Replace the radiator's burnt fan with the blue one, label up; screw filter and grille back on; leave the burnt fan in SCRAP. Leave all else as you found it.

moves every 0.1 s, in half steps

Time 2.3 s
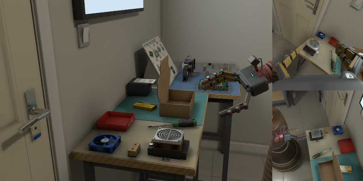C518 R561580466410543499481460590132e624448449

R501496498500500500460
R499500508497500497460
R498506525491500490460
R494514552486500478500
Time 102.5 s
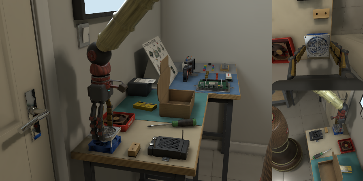C518 R471611477500600500469500405092e542473438

R502522501
R502522501
R503518499
R503510499
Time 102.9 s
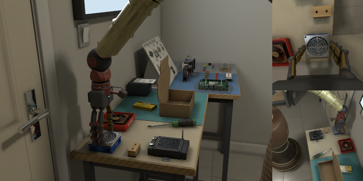C518 R470616477501600500469500405092e540476438

hold
hold
R504496502
hold
R502496501500500500512
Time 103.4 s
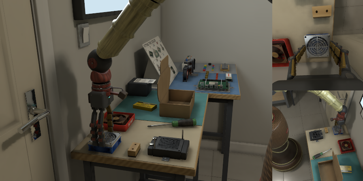C518 R471616477500600500469500405092e540477439

hold
R503496499
hold
hold
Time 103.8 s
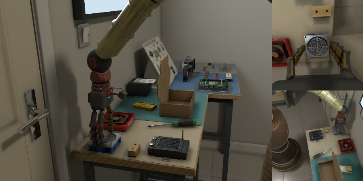C518 R470616477500600500469501405101e540477439

hold
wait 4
R504494502
R504486502
R503472499499500502500
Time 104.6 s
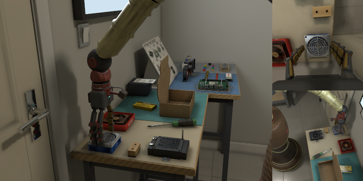C518 R471615477501600500469501405104e540476438

R505456498497504503500
R508448497493512506500
R512456497485528513500
R518470495476544520500
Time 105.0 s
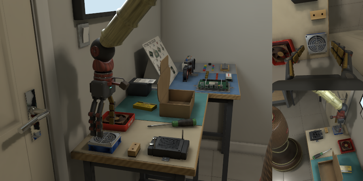C518 R471606476495600495460494409104e545469439

R525480494470554524500
R525484494468562523500
R526486492467566520500
R524486491468566518500
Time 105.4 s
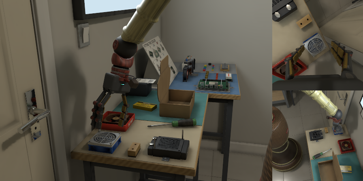C518 R476603475474595481428468438104e555464443

R524486491469568517500
R524486491467568514500
R525486494466568511500
R525486494465566509500
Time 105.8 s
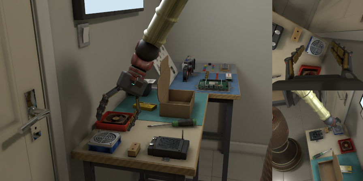C518 R481601473454586478414451490104e564460444

R523486493463566505500
R524486491463566505500
R523488493462564507500
R520490494464562508500
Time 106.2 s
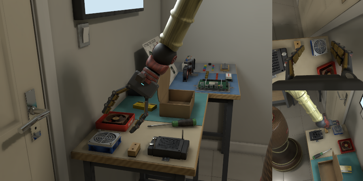C518 R485599472440578482424452545104e570457443

R513498495463562510500
R508508497461562509500
R502516501462562512500
R497520503463562514500
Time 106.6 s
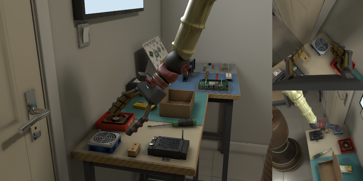C518 R487600471429570492458467584104e572459442

R495522502464564517500
R495522502465564519500
R497522501470564519500
R497520503475560517500
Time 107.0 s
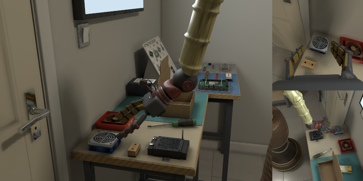C518 R486606472422561511506489599104e569466439

R499514502481546513500
R500508500489530510500
R500502500495516506500
hold
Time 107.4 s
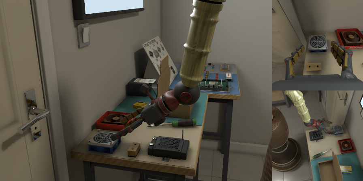C518 R485609472422557525531500595104e566470436

R501494503500500500500
hold
R502496501
hold
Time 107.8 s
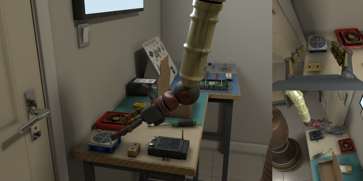C518 R485609473422557525531500595104e566470436

hold
hold
R501496498
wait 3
R497500503
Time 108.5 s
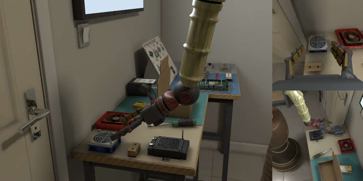C518 R485609472422557525531500595104e566470435

R489506504
R480514506
R474520508
R472522509
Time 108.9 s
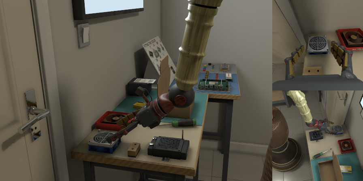C518 R481612474422557525531500595104e562473437

R472522509
R474518508
R476516509
R479512508
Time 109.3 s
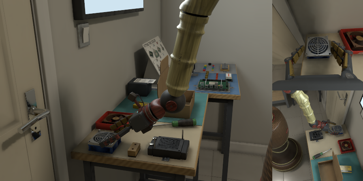C518 R474617476422557525530500595104e558479438

R482512507
R486508507
R492504503
R497498501
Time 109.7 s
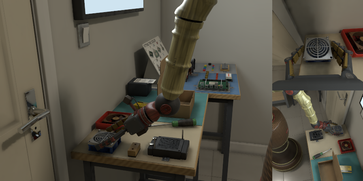C518 R471620477422557525531500595104e556482439

hold
hold
R502498501500500500482
hold
hold
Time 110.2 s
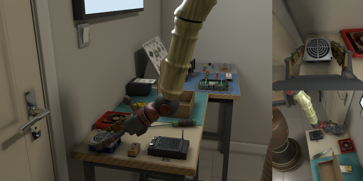C518 R471620477422557525531500595104e555482439

hold
hold
hold
hold
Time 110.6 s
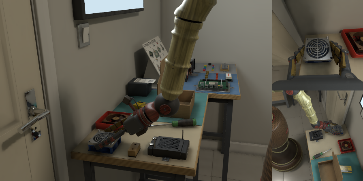C518 R471620477422557525531500595092e555482439

hold
R503492499500500500492
R503482499
R502466501
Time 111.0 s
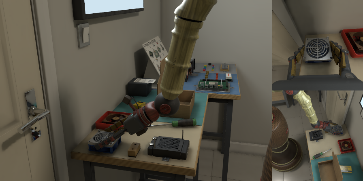C518 R471620477422558525531500595092e556481438

R504452502
R512442499
R526438496
R543438491
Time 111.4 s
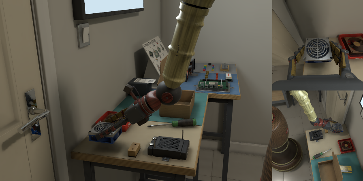C518 R473608476422557525531500595092e561472436

R560442487
R575454485
R584472483
R590484481500498500500
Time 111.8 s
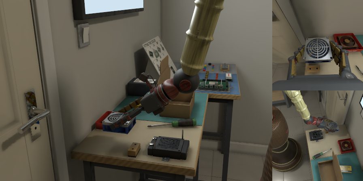C518 R488599473422557525531500595092e572462433

R591490482
R593494482
R594496481
R591496482
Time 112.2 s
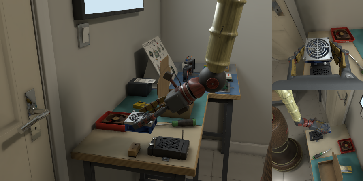C518 R507598469422557525530500595092e581457433

R589498483500498500500
R580504483
R567510486
R551512490
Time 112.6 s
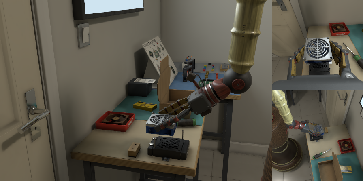C518 R523599465422557524529500596092e589456435

R531508494
R518504495
R510500498
hold
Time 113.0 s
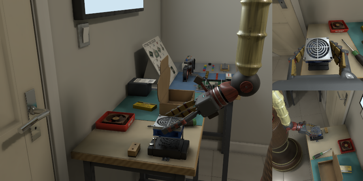C518 R528600465422557524529500596092e591457436

hold
R501496498
R501498498
R501500498
R503502499
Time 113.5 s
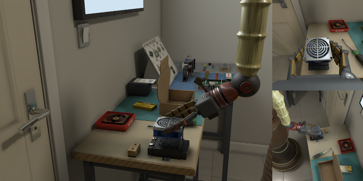C518 R528601464422557524529500596092e591458436

R503506499
R503510499
R503512499
R503516499
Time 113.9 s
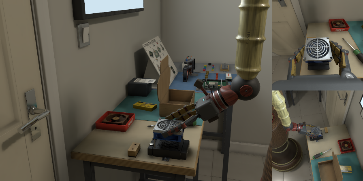C518 R528604465421557524529500596092e590460438

R503520499
R503522497
R503522499
R503522499
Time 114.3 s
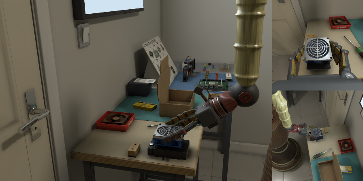C518 R528609464421557524529500596092e588465441

R503520499
R503514497
R503506497
R503502497
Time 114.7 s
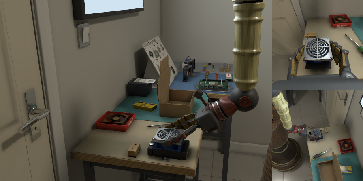C518 R528612465421557524529500596092e586468443

hold
hold
R503500499500500500510
hold
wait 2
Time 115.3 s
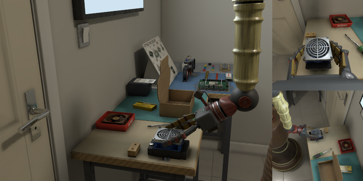C518 R528612464421557524529500596093e586469443

hold
hold
hold
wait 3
R506492496
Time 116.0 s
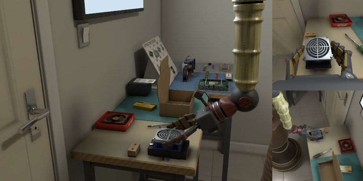C518 R528612464421557524529500596102e586469443

R513484495
R526470492
R541456487501500498500
R549448493509492495500
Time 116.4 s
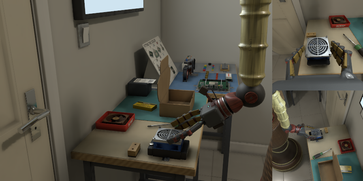C518 R533607463422558524529500596102e591463441

R545450507519478491500
R537458525533462484500
R530466546550444476500
R525472557561430470500
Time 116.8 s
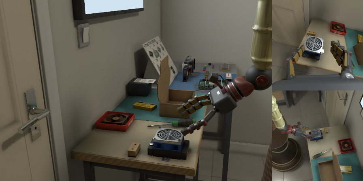C518 R541598467423561517502475597102e602454438

R525474562566424470500
R524474563569424474500
R525478562570424476500
R524482559570422476500
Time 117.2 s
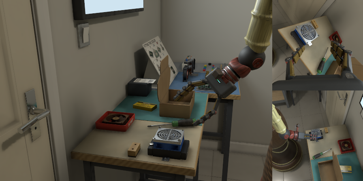C518 R546594480428569507447439559102e608449437

R523484561571422479500
R523486561569420483500
R524490559568420484500
R524492559567418486500
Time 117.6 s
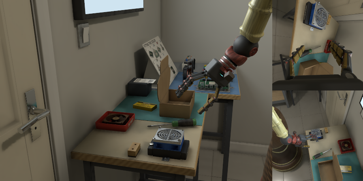C518 R550591494435576503425436484102e610450438

R524494559567418488500
R520500557563418491500e501522531
R518508554561418492500
R510522546559420491500
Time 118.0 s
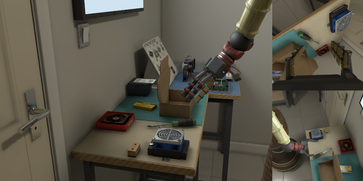C518 R555592507438579500454464419102e611455444

R500534535556424492500
R492538523546436494500
R492532514535452496500
R495518506521472498500
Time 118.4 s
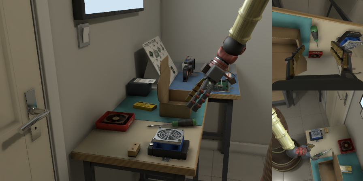C518 R554600513442582498499496400102e610463449

R499506502509490500500
hold
hold
hold
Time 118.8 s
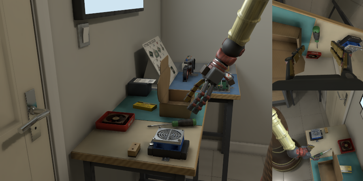C518 R554601514442582498503500400102e609464450

hold
hold
R500496496
hold
hold
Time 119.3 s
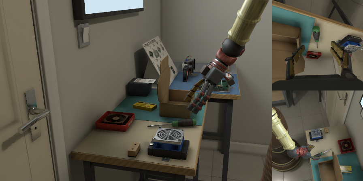C518 R554601514442582498503500400102e609464450

hold
R499500497500500500460
R499502497500500500460
R501504498500500500460
R500506500
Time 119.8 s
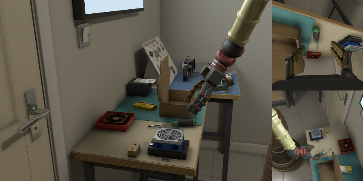C518 R554602514442582498503500400101e609465450

R500510500
R500510500500500500460
R501510498500500500464
R501510498
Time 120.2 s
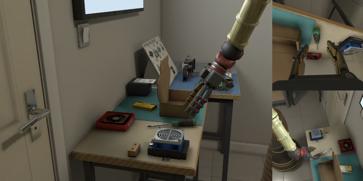C518 R553605514442582498503500400070e609467452

R501512498
R500510500
R500512500
R501514498
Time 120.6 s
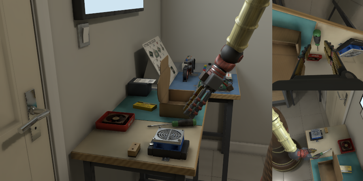C518 R553608515442582498503500400052e608469453

R500522496
R499526497
R501532498
R501532498
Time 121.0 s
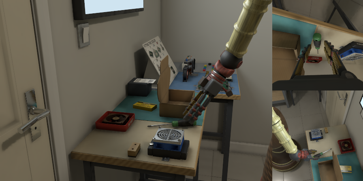C518 R553614515442582498503500400052e608473456

R502526496
R501512498
R501504498
hold
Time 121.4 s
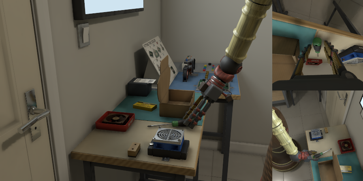C518 R553619515442582498503500400052e607476458

hold
hold
R502496496501500498467
hold
hold
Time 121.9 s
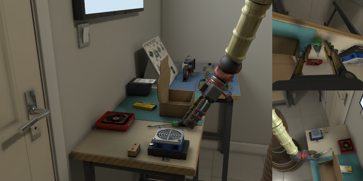C518 R553619515443582498503500400052e607476457

hold
hold
hold
hold
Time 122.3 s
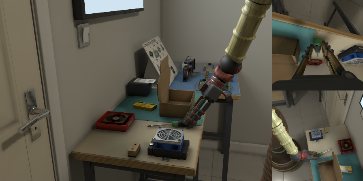C518 R553619515443582498503500400033e607476457

hold
hold
hold
R499490497
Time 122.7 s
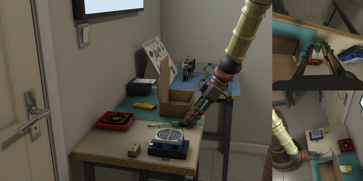C518 R553619514443582498503500400033e607476457

R499480497
R501460498
R501440498
R499426497503496499500
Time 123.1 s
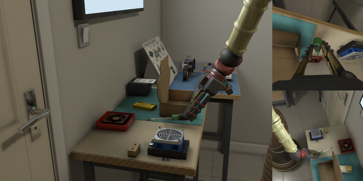C518 R553610514443582498503500400033e608471454

R494426493505488494500
R485432489511476485500
R475442482519462478500
R471448481526450472500
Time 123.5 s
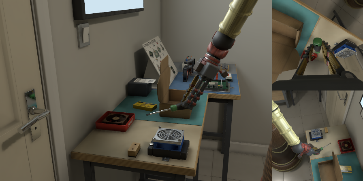C518 R550597512454589497525509404033e605460447

R473448481527444468500
R475444487527440468500
R480440491526438470500
R484438493523436469500
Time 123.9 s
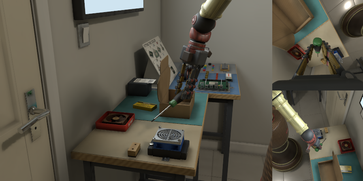C518 R545586510477597500567516427033e599452439

R484436493521436468500
R484442493519440467500
R484452491516446468500
R487478490511458474500
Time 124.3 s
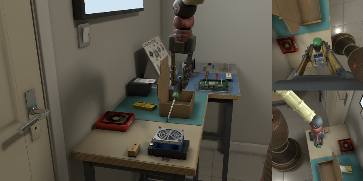C518 R542575509499600508593504463033e594447433

R490508489507476484500
R494536489503488493500
R499548488
R500544489
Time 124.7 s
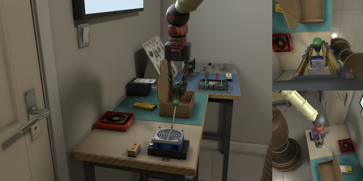C518 R540583506504599510596500471033e590450434

R500530491
R501514494
R502504496
R501498498
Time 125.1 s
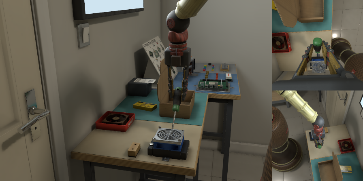C518 R540587506503599510596500471033e589452435

hold
hold
R500498496
R499500488
R496498479
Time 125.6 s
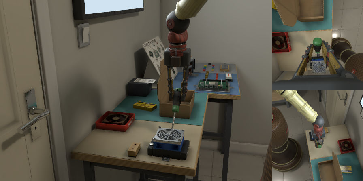C518 R540587504503599510596500471033e589452435

R492492468497500501500
R489480460495500502500
R488470453493500501500
R485466450492500503500
